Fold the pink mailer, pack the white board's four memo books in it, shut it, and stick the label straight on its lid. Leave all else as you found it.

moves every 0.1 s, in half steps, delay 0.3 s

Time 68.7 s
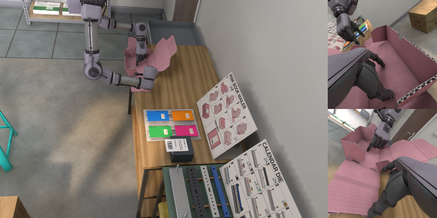C547 R519795581502599514514485598071t515488623i526603625m505543574r489540566l473538560e444738528 L500803639499600501484499599045t515494624i524413626m505456574r489460566l473462560e422744664

R500500497
hold
R501500494
hold
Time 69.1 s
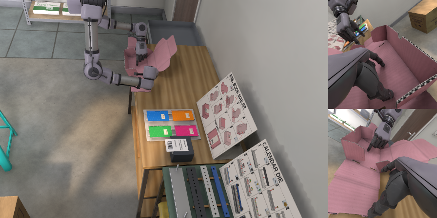C547 R519795581502599514514486598070t515487623i525601626m505543574r489540566l473538560e444738528 L500803639499600501484499599045t515494624i524412625m505456574r489460566l473462560e422744663

hold
hold
hold
hold
Li501495500
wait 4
R503484480502504516500t500503501i500502499
R505472464504508532500t500505502i500501500 Li500495501
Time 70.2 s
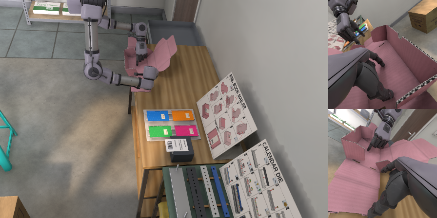C547 R520795581502599514514486598070t515487623i525600626m505543574r489540566l473538560e444738528 L500803639499600501484499599045t515494624i524413625m505456574r489460566l473462560e422744663

R507468460506514538500t500506502
R501474469507518542500t500511502i500496501m500500499r500500499l500500499
R499482478508522544500t500503500i500500499m500501500r500500501l500500499
R496488485511526544500t500501499i500499499m500500501r500500501l500500501
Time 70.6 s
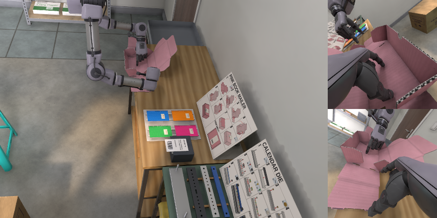C547 R520791576488598516520486597066t515491624i525600626m505543574r489540566l473538560e448737525 L500803639499600501484499599044t515494624i524413626m505456574r489460566l473462560e422744663

R497496492510524540500i500499499m500500501l500500501
R499500498508524534500t500506501i500495501m500500499r500500499l500501500
R499500506510528533500t500501500i500499500m500500499l500500499 Li501494499
R499500508511532534500t500503500i500497500
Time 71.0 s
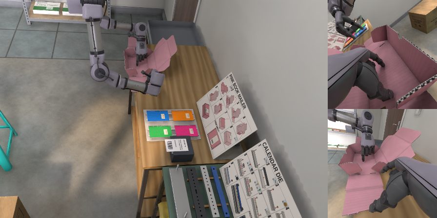C547 R518787573461588528541489591060t515496624i525598626m505544575r489540567l473538560e454735522 L500803639499600501484499599044t515494624i524413626m505456574r489460566l473462560e422744663

R501502512514536537500t500509501i499491501m500500498r500500498l500500499
R505502516516540538500t500501500i500499500m500500501r500500501l500500501
R505502519519544538500t500499500m500500501r500500501l500500501
R506502521521546537500t500502500i500498500m500499500r500501500l500500499
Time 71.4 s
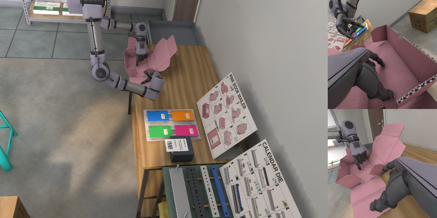C547 R518786576447570548565497576051t515502625i525592626m505544573r489540565l473538559e454736524 L500803639499600501484499599045t515494624i524413625m505456574r489460566l473462560e422744663

R505502524524546535500t500499499i500500499m500500501r500500501l500499500
R505502526524548532500t500503500i500497500m500500499r500499500l500499500
R506502528525546529500t500513500i499487500m500500497r500500498l500500498
R506500528525544523500t500501500i500499500m500500501r500500499l500501500
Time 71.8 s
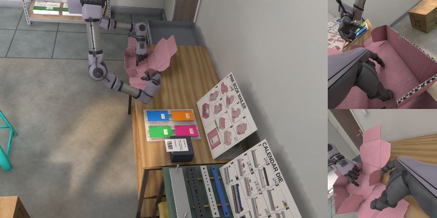C547 R519786581449548572584507554049t515503625i524590626m505543574r489541565l473538559e451737526 L500803639499600501484499599045t515494624i524413625m505456574r489460566l473462560e422744663

R508500527522538519500t500496499m500500502r500500501
R505502526517530515500t500492499m500500502
R504500522513522510500 Li500495501
R500500523509516508500i500501500
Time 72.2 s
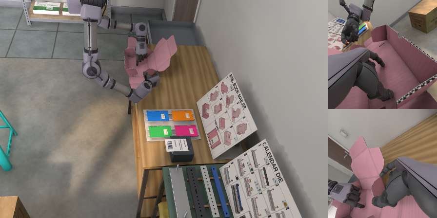C547 R522785589472522594595519524044t515506625i524587626m505543574r489540565l473538559e440740534 L500803639499600501484499599045t515494624i524412625m505456574r489460566l473462560e422744663

R497500532
R494504545500502503500
R494508545500500503500
R492510536501500504500
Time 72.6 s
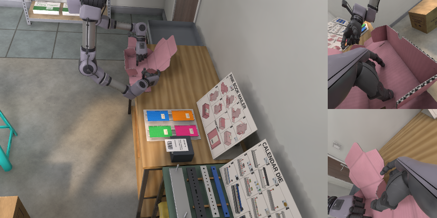C547 R523785594483513598596524514049t515503624i524590626m505543574r489540566l473538559e436741538 L500803639499600501484499599045t515494624i524413626m505456574r489460566l473462560e422744663

R486516518497500510500
R480520500497500512500
R480512493
R481502495500500500500 Li501495499
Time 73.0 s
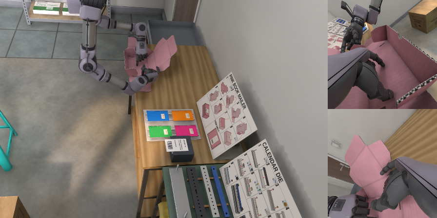C547 R520787604482513598595529513049t515503624i524590626m505543574r489540566l473538559e434742545 L500803639499600501484499599045t515494624i524412626m505456574r489460566l473462560e422744663

R480498497499500496500
R478500497499500496500
R472502496
R466504498 L497514500
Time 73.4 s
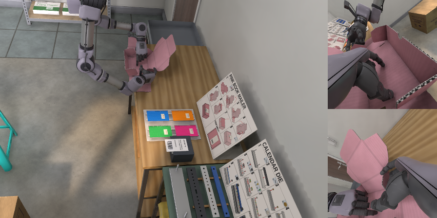C547 R516788603482513598594530513050t515503624i524591626m505543574r489540566l473538559e430742545 L500803639499600501484499599045t515494624i524413625m505456574r489460566l473462560e422744663

R468504497500498503500 L497492500
R473506498499498506500 L496464501
R482508499500500507500 L494434499i500501500
R487508500499500508500i500500499 L488418501502498499500i500504500
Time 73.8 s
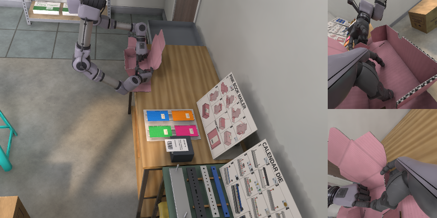C547 R510788603482513597595529513049t515503624i524590626m505543574r489540566l473538559e425741544 L499803639499600503484497599046t515494624i524409625m505456574r489460566l473462560e422744663

L476422505493492498500
R494506499i500503499 L459434509483484498500
L437450513478478497500i500501500
Ri500504500 L420470511475474494500
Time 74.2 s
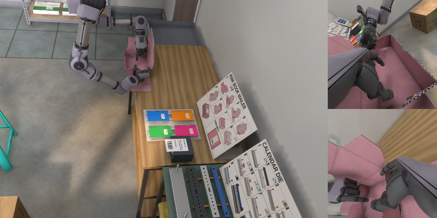C547 R508789602482513597594532513048t515503624i524587625m505543574r489540566l473538559e423740544 L497787639501600502481498598045t515494624i524412625m505456574r489460566l473462560e417743662

Ri500504500 L406496509475474494500
Ri500504500 L398518508477476493500
Ri500504500 L409532509482480493500
L432538509489486496500
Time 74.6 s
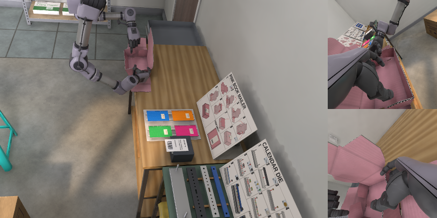C547 R507788603481513597594532514049t515502624i524589625m505543574r489540566l473538559e423740544 L481780640506599486464515592045t515494624i524412625m505456574r489460566l473462560e395739672

L465544507495492496500
Ri500504500 L495548504
L511544501
L517536502500500500500
